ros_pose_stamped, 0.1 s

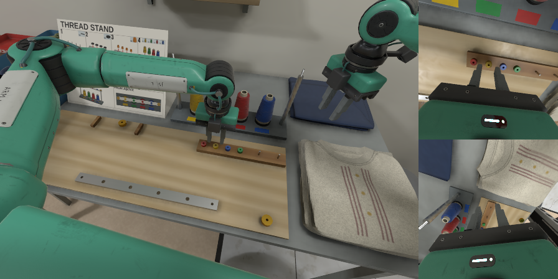R 574 -165 205, 0 1 -100, -85 -52 0, 32. L 521 113 66, 0 0 -100, 4 -100 0, 29. Base. Head 15 50. Camera 130 37 537, 62 15 -77, 25 -97 1
right_pose: {position: {x: 0.5738, y: -0.1653, z: 0.2054}, orientation: {x: -0.872, y: 0.489, z: 0.004, w: 0.002}}
right_gripper: {position: 0.0323}
left_pose: {position: {x: 0.5206, y: 0.1131, z: 0.0662}, orientation: {x: 1.000, y: 0.022, z: 0.002, w: 0.000}}
left_gripper: {position: 0.0292}
base: {forward: 0.0000, left: 0.0000, turn_left: 0.000}
head: {pan: 0.257, tilt: 0.868}

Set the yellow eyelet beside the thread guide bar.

right_pose: {position: {x: 0.5739, y: -0.1654, z: 0.2053}, orientation: {x: -0.872, y: 0.489, z: 0.004, w: 0.002}}
left_pose: {position: {x: 0.5209, y: 0.1120, z: 0.0516}, orientation: {x: 1.000, y: 0.022, z: 0.002, w: 0.000}}
base: {forward: -0.0001, left: 0.0000, turn_left: 0.000}
head: {pan: 0.255, tilt: 0.866}
